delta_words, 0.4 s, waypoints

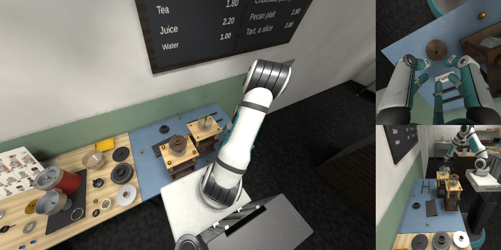R 317 795 524, -1 100 0, -59 0 81, 47, tips 0 -32 146, 30 -10 146, 18 26 147, -18 26 146, -30 -10 147. Base. Head -25 52. Camera 972, 0 79 62, 100 0 0

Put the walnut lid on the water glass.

R right 6 down 149 near 4 cw 6 tipright 1 open 1t500500500i499500500m500500500r499500500l500500500 B500500500
